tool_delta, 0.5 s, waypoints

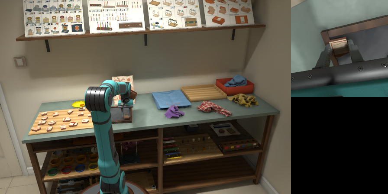R -169 856 1543, 0 100 0, -100 0 -5, 41. Base. Camera 905, -1 42 91, 100 3 0

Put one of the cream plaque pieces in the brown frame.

R500500512500500500494 B500500500
